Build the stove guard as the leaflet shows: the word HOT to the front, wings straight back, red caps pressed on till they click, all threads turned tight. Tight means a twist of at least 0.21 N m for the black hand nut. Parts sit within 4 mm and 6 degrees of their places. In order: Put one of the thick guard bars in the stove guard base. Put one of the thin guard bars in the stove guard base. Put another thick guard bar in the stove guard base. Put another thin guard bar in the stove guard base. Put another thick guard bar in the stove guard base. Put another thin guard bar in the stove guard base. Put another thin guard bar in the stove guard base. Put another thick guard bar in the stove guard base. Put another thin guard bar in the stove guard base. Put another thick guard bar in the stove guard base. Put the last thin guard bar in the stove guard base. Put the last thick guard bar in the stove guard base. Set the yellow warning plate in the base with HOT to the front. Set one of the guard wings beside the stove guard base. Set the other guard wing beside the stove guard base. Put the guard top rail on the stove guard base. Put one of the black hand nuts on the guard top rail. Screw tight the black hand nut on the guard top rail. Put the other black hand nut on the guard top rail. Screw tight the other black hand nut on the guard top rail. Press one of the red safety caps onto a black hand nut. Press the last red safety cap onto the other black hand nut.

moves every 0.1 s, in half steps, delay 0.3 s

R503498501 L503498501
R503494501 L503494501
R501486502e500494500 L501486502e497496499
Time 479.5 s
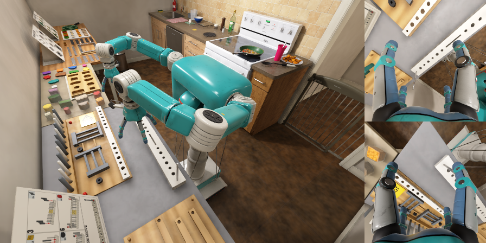C544 R409637461501600500554499416126t500427623i572500623m500572623r428500623e427595531 L462623364499600501446499584126t500573623i573500623m500427623r427500623e523582325

R501474502e497486499 L501474502e497488499
R503466501e497476499 L503464501e497478499
R503458501e499470498 L503458501e499470498
R503448501e499464498 L503448501e498462501
R502444499e498460496 L503444501e499460503
R503450501e499462498 L501452502e498462501
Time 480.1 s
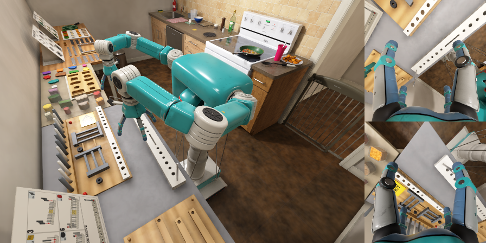C544 R409632461501600500554499416126t500427623i572500623m500572623r428500623e426592530 L462619364500600501446499584126t500573623i573500623m500427623r427500623e523579325

R503454501e499464498 L500454500e498464501
R500458500e500464500 L500458500e500464500
R500462500e500466500 L503462501e500466500
R503462501e500468500 L503462501e499468498
R503458501e500464500 L503458501e499466498
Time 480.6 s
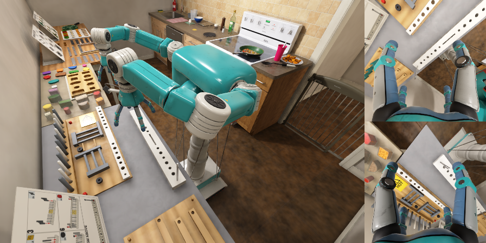C544 R409619461501600500554499416126t500427623i572500623m500572623r428500623e426581530 L462605364500600501446499584126t500573623i573500623m500427623r427500623e522569326

R501454502e500462500 L501456502e500462500
R501458502e500464500 L503458501e500464500
R503460501e500466500 L503458501e500466500
R503462501e500466500 L503460501e500468500
R503464501e500470500 L501464502e497470499
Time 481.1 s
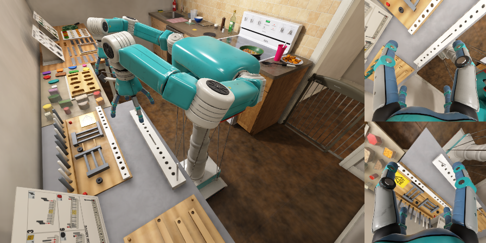C544 R409608461501600499554499416126t500427623i572500623m500572623r428500623e426571530 L462595364500600501446499584126t500573623i573500623m500427623r427500623e522559326

R501458502e498466501 L501460502e497466499
R501456502e500462500 L503456501e499462498
R503456501e499462498 L503456501e500462500
R504460500e499466498 L503460501e500466500
R502462499e499470498 L503462501e499468498
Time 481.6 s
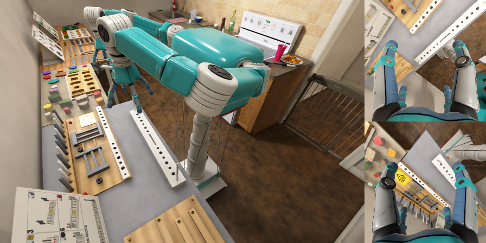C544 R409599461501600500554499416126t500427623i572500623m500572623r428500623e426562530 L462585364500600501446499584126t500573623i573500623m500427623r427500623e521550326

R500466500e498468501 L501464502e499468498
R501472502e499470503 L501470502e498472496
R503482501 L503482501
R503492501
hold
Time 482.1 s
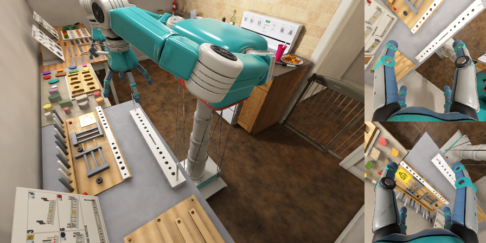C544 R408588461501600500554499416126t500427623i572500623m500572623r428500623e426552529 L462574364500600501446499584126t500573623i573500623m500427623r427500623e521540326

hold
hold
hold
hold
B499500503
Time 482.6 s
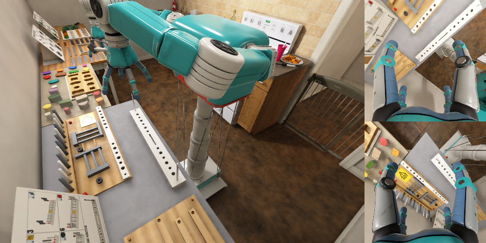C544 R409586461501600500554499416126t500427623i572500623m500572623r428500623e426550529 L462572364500600501446499584126t500573623i573500623m500427623r427500623e521538325

B498500508
B498500515
B497500521
B495501526
R502496499 B494502531
B494503536
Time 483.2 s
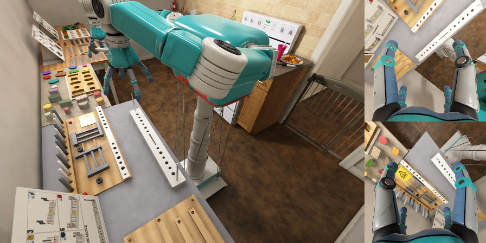C544 R408586459501600500556499417126t500427623i572500623m500572623r428500623e424550528 L464572363500600501445499583126t500573623i573500623m500427623r427500623e524538325

L502498499 B493504540
L501498497 B492505546
B491506553
L503496501 B490508560
R503498501 B489509566
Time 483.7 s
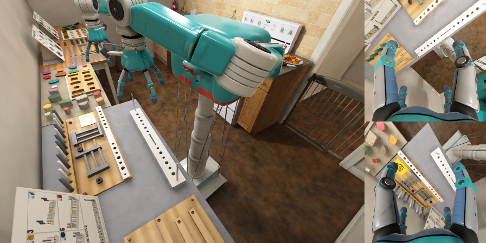C544 R410586447501600500564499423126t500427623i572500623m500572623r428500623e418550517 L476572358499600500436499577126t500573623i573500623m500427623r427500623e539538327

R502498499 L503498501 B489511573
B489512580
B489514586
R502498499 B488515593
L503496501 B489517598
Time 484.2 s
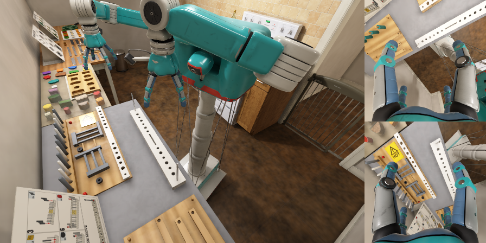C544 R415586429501600500577499436126t500427623i572500623m500572623r428500623e410550499 L496572352499600500423499564126t500573623i573500623m500427623r427500623e563538333

B489519602
L501498497500498500500 B489521604
B488522608
R501496502 B488525610
B487527611
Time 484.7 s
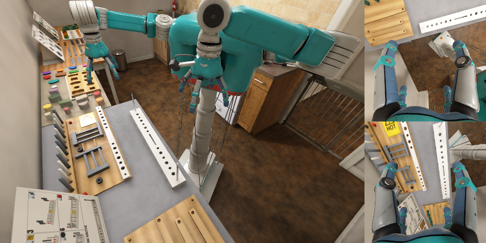C544 R427586404501600500590499457126t500427623i572500623m500572623r428500623e405550470 L524572350499600500410499543126t500573623i573500623m500427623r427500623e594538348

B487529612
R500498500500498500500 B487531613
R500498500 B486534613
L501498502 B486536612
B485539613
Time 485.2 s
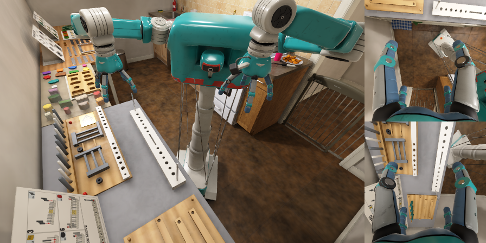C544 R448586376501600500599499487126t500427623i572500623m500572623r428500623e407550433 L558572354499600500401499513126t500573623i573500623m500427623r427500623e625538374

B485541612
B485544611
B485546611
B485548609
R501498502 B485551606
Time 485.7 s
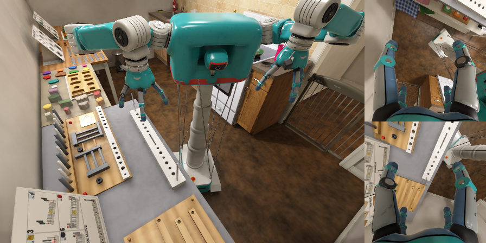C544 R478586355501600500598499519126t500427623i572500623m500572623r428500623e422550396 L589572369499600500402499482126t500573623i573500623m500427623r427500623e647538408

B485554604
B485556602
B485558598
B486561595
B486563592
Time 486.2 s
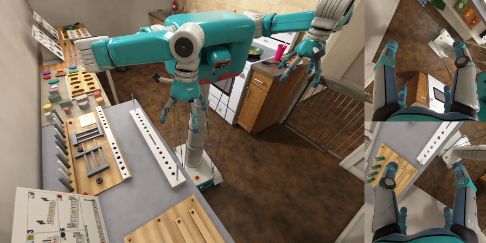C544 R509586345501600501589499545126t500427623i572500623m500572623r428500623e445550366 L611572387499600500410499456126t500573623i573500623m500427623r427500623e657538445

B487565588
B489568584
B491570581
B494572576
R498498501 B497573572
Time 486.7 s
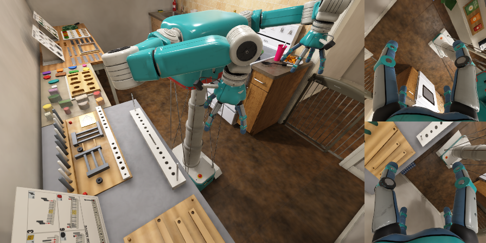C544 R541586343500600501574499567126t500427623i572500623m500572623r428500623e471550348 L628572412499600499426499433126t500573623i573500623m500427623r427500623e657538476

B499574567
B501575555
R500498500500502500500 B503577531
L499498498500502500500 B504580504
B503581496
